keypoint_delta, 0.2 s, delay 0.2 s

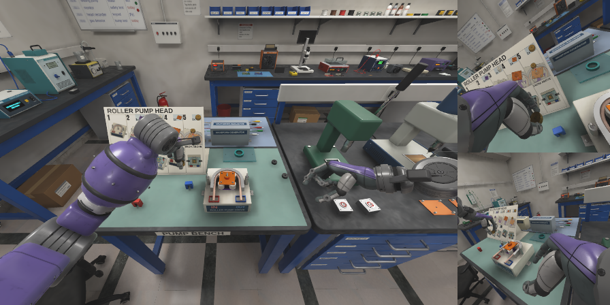R 237 361 252, -68 71 -19, -27 0 96, 26, tips 15 18 124, 15 75 125, 6 44 74, -10 40 66. L -173 386 386, 0 100 1, 27 1 -96, 18, tips 15 -29 124, 24 -63 125, 7 -62 125, -10 -42 56. Base. Head 0 41. Camera 546, 0 66 75, 100 0 0

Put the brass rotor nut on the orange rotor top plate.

R500500500500500500500500500t500500500i500500500m500500500r500500500 L601499488497499513505499485t502488497i499507498m500503499r500500500 B500500500
